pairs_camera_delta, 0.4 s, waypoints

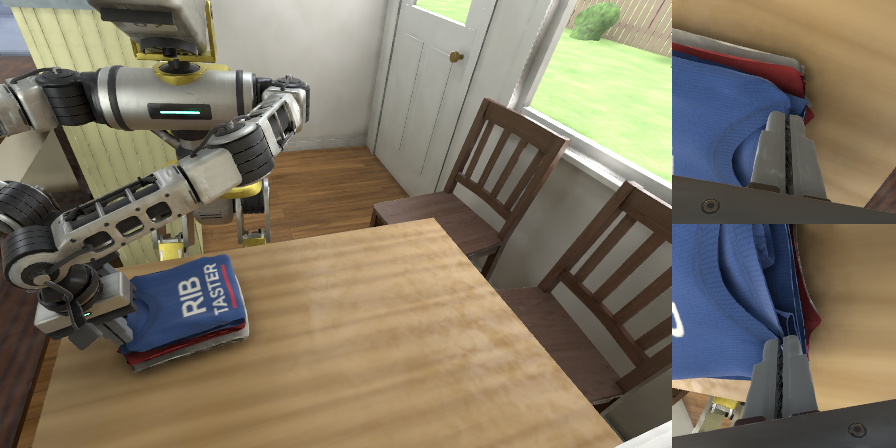R -404 117 648, 27 67 69, -87 48 -12, 2. L -354 184 575, 5 69 72, -91 32 -24, 2. Base. Camera 1395, 9 -77 -64

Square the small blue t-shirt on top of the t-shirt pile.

R: position x=-7 y=+2 z=-2 rotation rx=-0.9 ry=-1.5 rz=+1.6 grip=-2 | L: position x=-8 y=+2 z=-3 rotation rx=+0.1 ry=+0.0 rz=+0.0 grip=-1 | base forward=+0 left=+0 turn_left=+0.0
